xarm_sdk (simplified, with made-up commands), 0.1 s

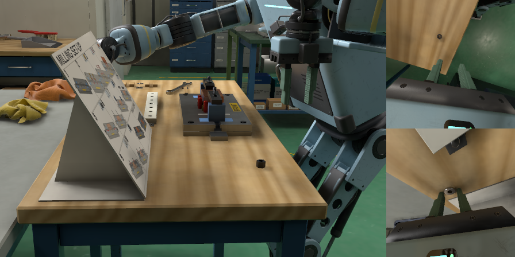R 687 -16 15, 23 40 -89, -88 48 -1, 30. L 301 405 163, 0 0 -100, -100 8 0, 39. Base. Camera 757 1215 375, -27 -92 -30, -96 28 2
right.set_servo_cartesian([687.0, -16.1, 15.5, -179.6, 27.7, -118.5])
right.set_gripper_position(231)
left.set_servo_cartesian([300.7, 405.4, 163.1, 179.9, 0.0, -94.7])
left.set_gripper_position(305)
base.move(0.0, 0.0, 0.0)

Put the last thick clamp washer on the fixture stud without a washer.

right.set_servo_cartesian([687.2, -16.2, 15.4, -179.6, 27.7, -118.5])
right.set_gripper_position(3)
